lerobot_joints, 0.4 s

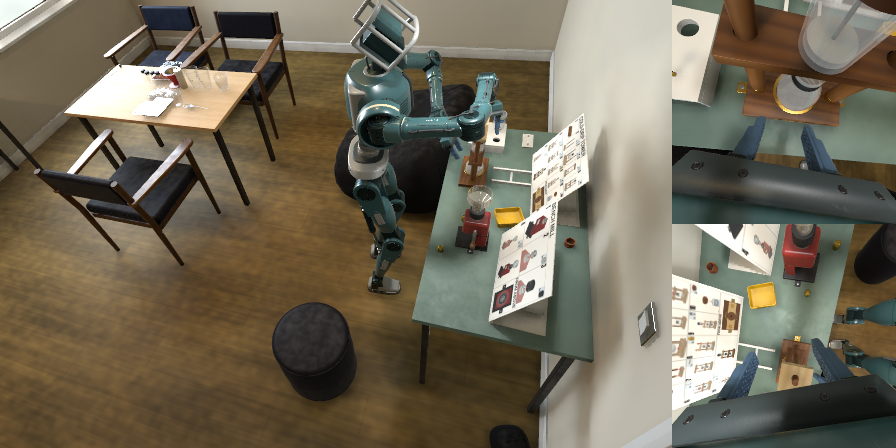R joints 99 14 -96 93 90 -99 -22, 453 -54 1088, 10 -27 -96, -98 -18 -5, 74. L joints 58 43 -108 119 14 -62 -95, 379 119 838, 49 -16 -86, -29 -96 1, 50. Torso joints 490. Base. Camera 149 -1460 2224, -17 63 -76, 99 11 -13
{"right_j1.pos": 98.7, "right_j2.pos": 14.5, "right_j3.pos": -96.4, "right_j4.pos": 93.4, "right_j5.pos": 89.5, "right_j6.pos": -99.5, "right_j7.pos": -22.5, "right_grip.pos": 68, "left_j1.pos": 58.2, "left_j2.pos": 43.2, "left_j3.pos": -108.4, "left_j4.pos": 118.7, "left_j5.pos": 14.4, "left_j6.pos": -62.0, "left_j7.pos": -95.2, "left_grip.pos": 46, "t1.pos": 490.4, "forward.pos": 0.0, "left.pos": 0.0, "turn_left.pos": 0.0}

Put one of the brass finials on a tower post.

{"right_j1.pos": 100.6, "right_j2.pos": 31.0, "right_j3.pos": -98.3, "right_j4.pos": 105.8, "right_j5.pos": 82.0, "right_j6.pos": -97.9, "right_j7.pos": -42.0, "right_grip.pos": 68, "left_j1.pos": 58.2, "left_j2.pos": 28.5, "left_j3.pos": -110.2, "left_j4.pos": 112.6, "left_j5.pos": 16.5, "left_j6.pos": -60.7, "left_j7.pos": -102.7, "left_grip.pos": 46, "t1.pos": 490.5, "forward.pos": 0.0, "left.pos": 0.0, "turn_left.pos": 0.0}
